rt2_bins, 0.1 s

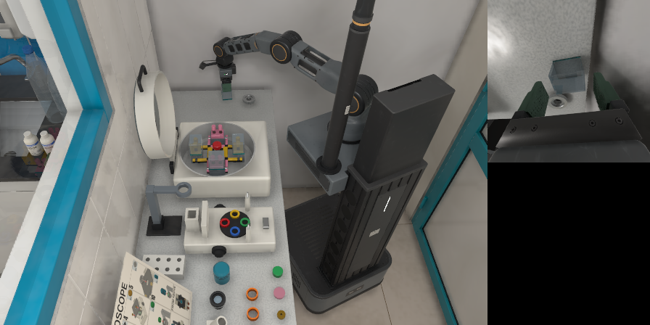R 622 264 75, 0 0 -100, 95 -30 0, 77. Base. Camera -785 834 1228, 60 -28 -75, -43 -90 0

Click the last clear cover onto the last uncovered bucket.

0 127 128 123 128 128 128 46 128 128 128
